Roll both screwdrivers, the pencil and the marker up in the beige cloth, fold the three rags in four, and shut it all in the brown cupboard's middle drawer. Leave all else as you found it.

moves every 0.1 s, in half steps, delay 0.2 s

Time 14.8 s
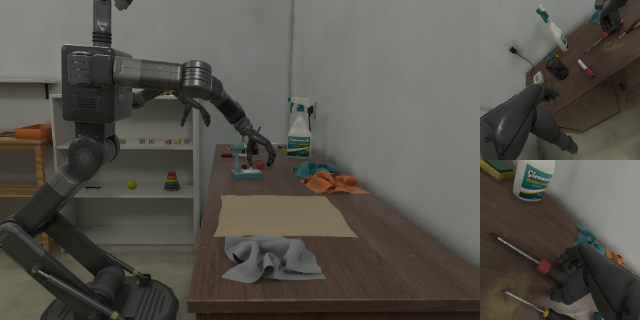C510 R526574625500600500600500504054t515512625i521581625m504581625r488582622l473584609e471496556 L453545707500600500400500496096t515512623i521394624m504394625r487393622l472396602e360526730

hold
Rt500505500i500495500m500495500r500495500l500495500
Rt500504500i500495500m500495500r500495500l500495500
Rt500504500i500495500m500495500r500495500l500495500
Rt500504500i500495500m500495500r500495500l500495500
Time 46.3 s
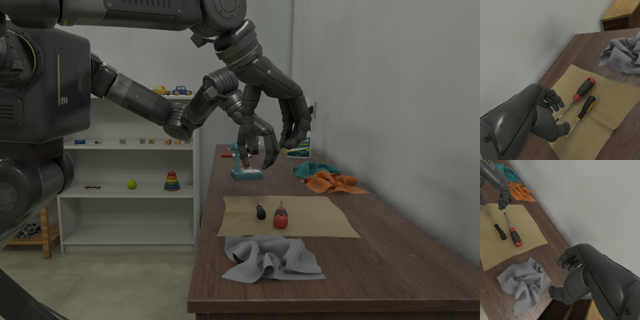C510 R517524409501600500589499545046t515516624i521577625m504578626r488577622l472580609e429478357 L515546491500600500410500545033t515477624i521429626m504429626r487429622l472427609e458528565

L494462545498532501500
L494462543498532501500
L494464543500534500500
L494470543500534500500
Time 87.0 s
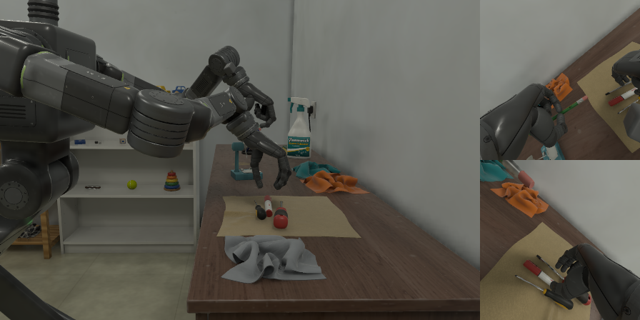C510 R523559487500600500600500506027t515526625i521568625m504568626r487568621l472570609e470515409 L519534532500600500400500500000t518463606i520446608m506455562r490457556l478458551e453523586

R468480403500500500500e462488411 L500538421
R468482403e456488413 L499540423
R469482405e453484416 L499540425
R471480404 L500542427
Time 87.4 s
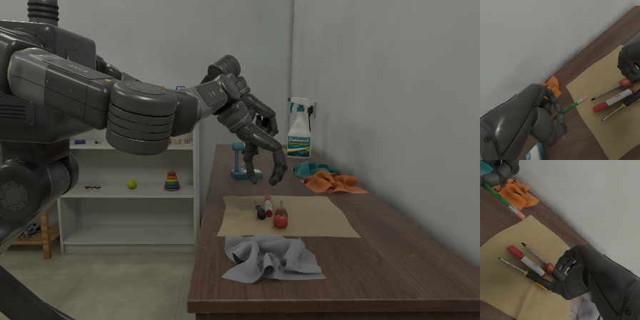C510 R517554467500600500600500506027t515526625i521568625m504568626r487568621l472570609e463513392 L520542515500600500400500500000t518463606i520446608m506455562r490457556l478458551e456527576

R469480405 L499542425
R467484407 L499544425
R468488411 L501546425e509514445
R468500418 L500554427e505514446
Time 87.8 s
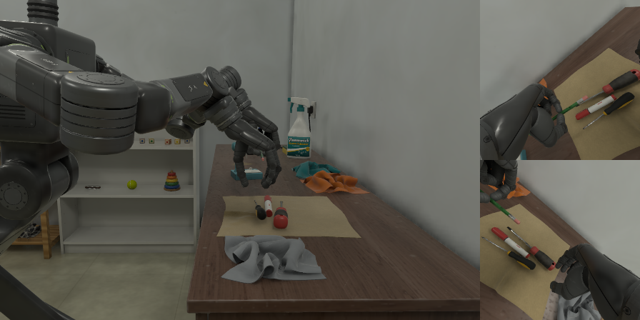C510 R512551451500600500600500506027t515526625i521568625m504568626r487568621l472570609e452509376 L520550502500600500400500500000t518463606i520446608m506455562r490457556l478458551e459531565

R468508424 L500558429
R469512434 L498558436
R473510443 L499552444
R480506458 L499538459
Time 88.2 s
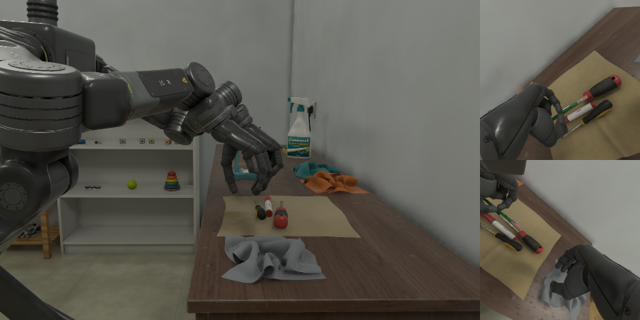C510 R505552433500600500600500506027t515526625i521568625m504568626r487568621l472570609e439506364 L521562486500600501400500500000t518463606i520446608m506455562r490457556l478458551e459534554

R487504475 L499522475
R493502490 L499510490
hold
hold
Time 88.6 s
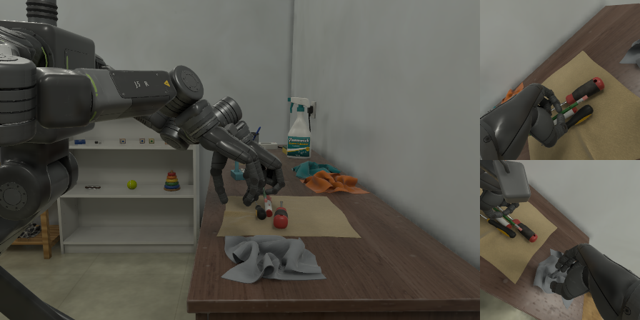C510 R503553427500600500600500506027t515526625i521568625m504568626r487568621l472570609e433505360 L521568480500600501400500500000t518463606i520446608m506455562r490457556l478458551e459536549

hold
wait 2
R499496502 L497496505
hold
hold
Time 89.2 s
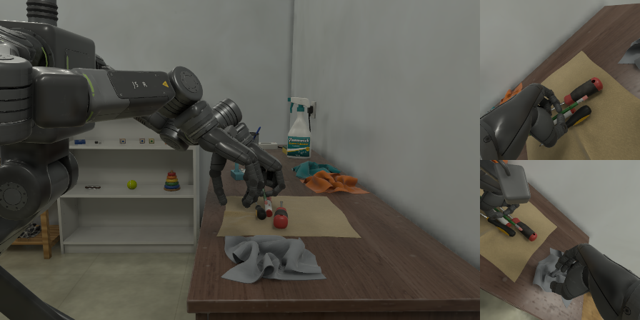C510 R503553427500600500600500506027t515526625i521568625m504568626r487568621l472570609e433505360 L521568480500600500400500500000t518463606i520446608m506455562r490457556l478458551e459536549

hold
L498500501
L498502501
L498506501
L498510501498500501500
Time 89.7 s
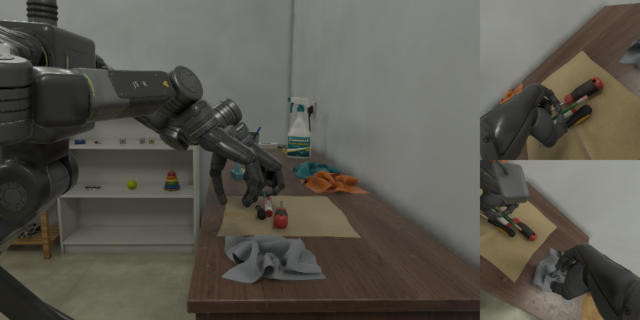C510 R503553427500600500600500506027t515526625i521568625m504568626r487568621l472570609e433505360 L521568480500600500400500500000t518463606i520446608m506455562r490457556l478458551e459536549

L498516501
L500518500
L500516500
L498514499
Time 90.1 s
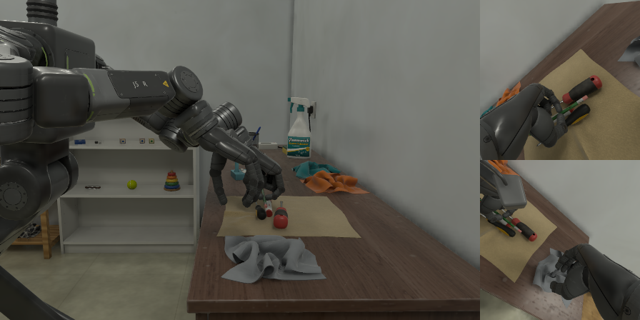C510 R503553427500600500600500506027t515526625i521568625m504568626r487568621l472570609e433505360 L521572480500600500400500500000t518463606i520446608m506455562r490457556l478458551e458538549

L498510501
hold
L501500502
L498498501
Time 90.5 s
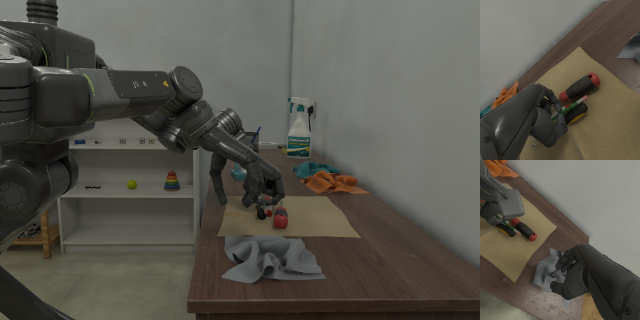C510 R503553427500600500600500506027t515526625i521568625m504568626r487568621l472570609e433505360 L521574480500600500400500500000t518463606i520446608m506455562r490457556l478458551e457538549

L498498501
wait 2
Lt501498500i500502499
Lt501500500i500501500
Lt500501500i500499500
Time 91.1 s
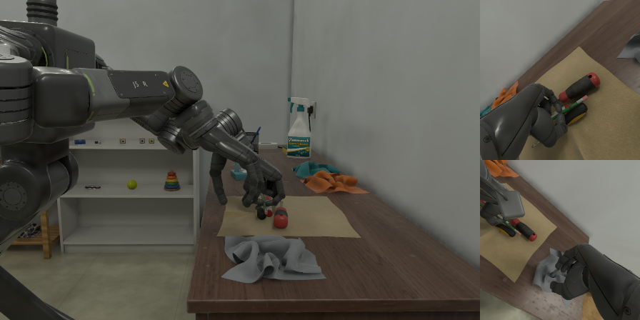C510 R503553427500600500600500506027t515526625i521568625m504568626r487568621l472570609e433505360 L521574480500600500400500500000t518463606i520446608m506455562r490457556l478458551e457539548

Lt500502500i500498500
Lt499503500i500497500
Lt499507501i499492500m500501504r500501504l501501503
Lt499506500i498491500m500501506l500501503
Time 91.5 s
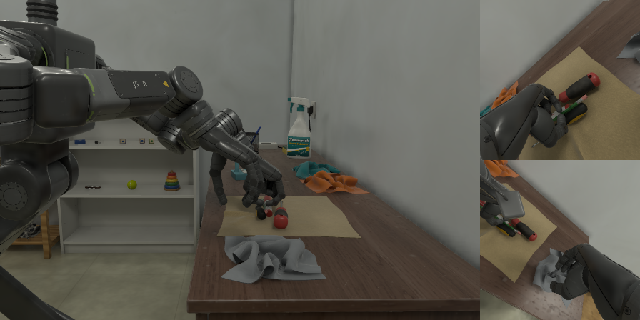C510 R503553427500600500600500506027t515526625i521568625m504568626r487568621l472570609e433505360 L521574480500600500400500500000t519465607i520445608m506455562r490457556l478458551e457539548

Lt499503500r500502507l501502506
Li499497500m500500506r500500504l500501503
Lm500500506r500499503l500500503
Lm500500505r500500502l500500502
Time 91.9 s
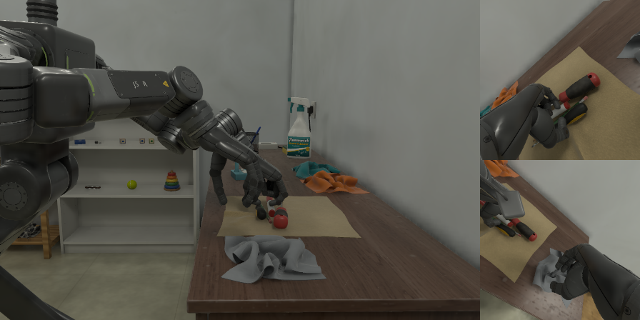C510 R503553427500600500600500506027t515526625i521568625m504568626r487568621l472570609e433505360 L521574480500600500400500500010t517470607i518435608m506456569r490459562l478460556e457539548

hold
hold
Lm500500501r500501501l501500501
L499494502
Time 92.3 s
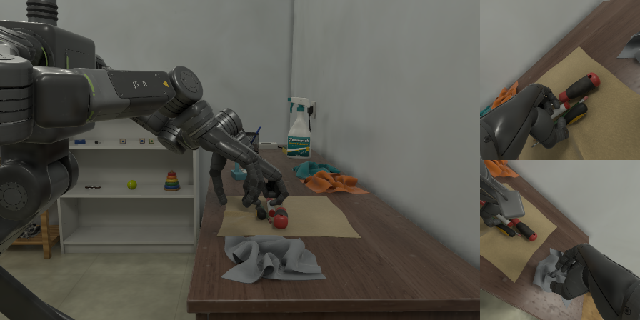C510 R503553427500600500600500506027t515526625i521568625m504568626r487568621l472570609e433505360 L521574480500600500400500500010t517470607i518435608m506456574r490459564l478460558e457539548

L497486503r500501501
L497470505r500500501l500501501
L496452507
L489444520e511480518
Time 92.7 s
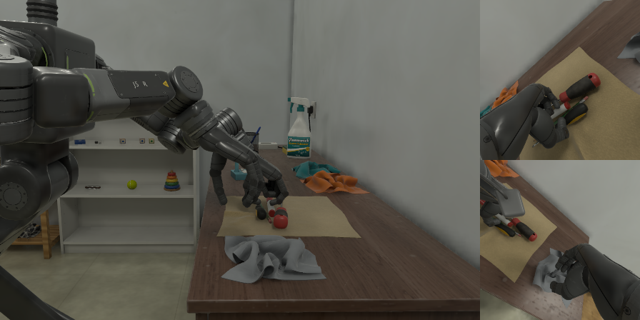C510 R503553427500600500600500506027t515526625i521568625m504568626r487568621l472570609e433505360 L521572480500600500400500500010t517470607i518435608m506456574r490460565l479460559e457538549

L475450536
L464462554
L455474567
L452482572
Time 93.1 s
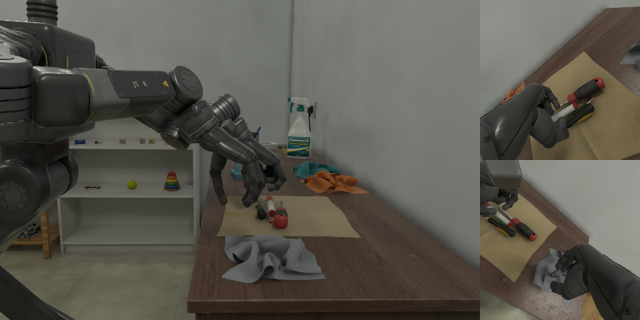C510 R503553427500600500600500506027t515526625i521568625m504568626r487568621l472570609e433505360 L517563486500600500400500500010t517470607i518435608m506456574r490460566l478461559e458536555

L451486574
L452486572
L456486565e474498563
L465490552
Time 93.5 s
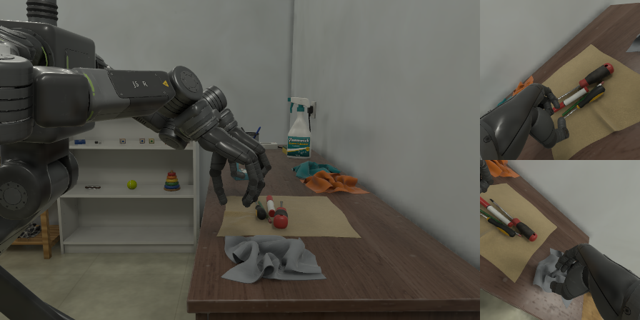C510 R503553427500600500600500506027t515526625i521568625m504568626r487568621l472570609e433505360 L508560500500600499400500500010t517470607i518435608m506456574r490460566l478461559e452538569

R499498502 L476492538
L485494521
L495496510502500499500
hold
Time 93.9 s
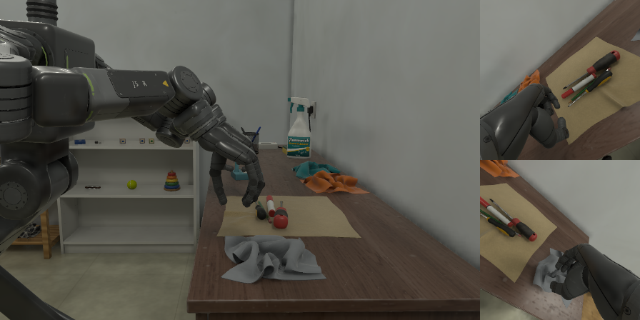C510 R503553427500600500600500506027t515526625i521568625m504568626r487568621l472570609e433505360 L503558507500600499400500500010t517470607i518435608m506456574r490460566l478461559e449538576

hold
L498498501
hold
Lt501503504i499496506m500500504r500500501
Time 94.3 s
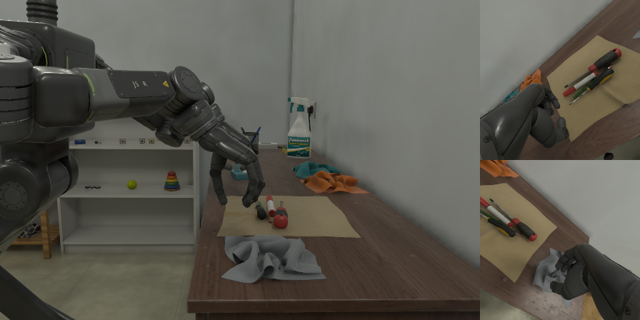C510 R503553427500600500600500506027t515526625i521568625m504568626r487568621l472570609e433505360 L503558508500600500400500500010t517470607i518435608m506456574r490460566l478461559e449537576

Lt501514513i499484515m499498519r500503512l501501504
Lt500527518i501469517m497478542r499493538l501499526
Lt500535512i502466509m498445545r497459553l497476546
Lt498528504i505477501m499447530r498435541l492441539
Lt497515498m500463508r499442517l492438516
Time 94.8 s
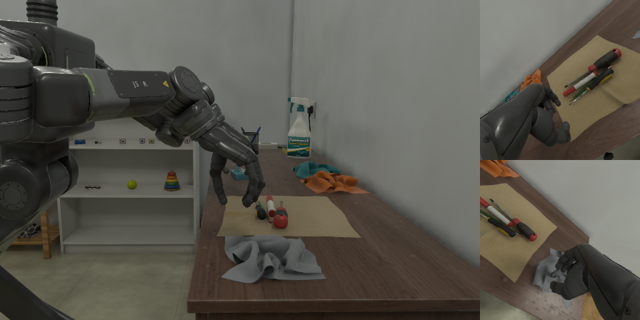C510 R503553427500600500600500506027t515526625i521568625m504568626r487568621l472570609e433505360 L503558507500600500400500500046t518490623i517410626m505447607r489460593l480463576e449537576

Lt498506498i502497499m500482499r500473501l496462498
Lm500491499r500489498l500486495
hold
hold
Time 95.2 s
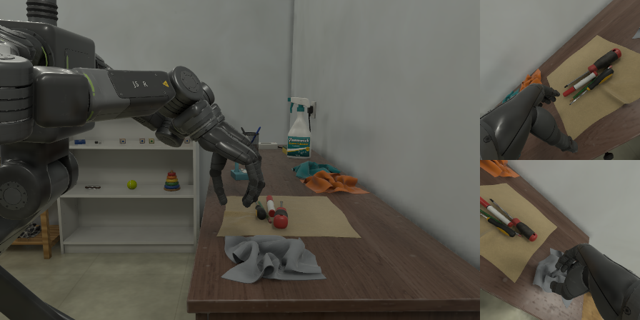C510 R503553427500600500600500506027t515526625i521568625m504568626r487568621l472570609e433505360 L503558507500600500400500500096t515511623i521395625m504397625r488398622l471401605e449537576

Ll500498499
Ll500498499
Ll500498499
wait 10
R497498505t500499500i500501500m500502500r500502500l500502500 L499500502t500491502i500503501m500504501r500504500l500502501
R498500507 Lt500485502i500509501m500510501r500509500l500506503
R498504513i500501500m500501500 L497504503t500483501i500511500m500512500r500512500l500508504
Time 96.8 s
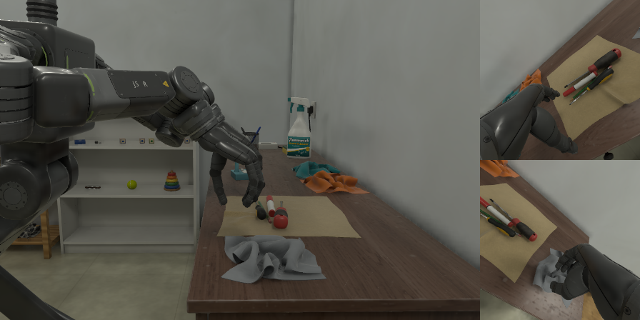C510 R503553427500600500600500506028t515525625i521568625m504568626r487568621l472571609e433505360 L503558507500600500400500500096t515510623i521396625m504395625r487394621l472396602e449537576

R497508518 L497504503t500488500i500510499m500511499r500512500
R496512524500502500500 L497506503498498501500t500489500i500509500m500511500r500512500l501504502
R496514528 L497506505t499488500i500512500m500512500r500512500l501507503
R496516530 L497508505t500484500i500512500m500512500r500512500l501512503
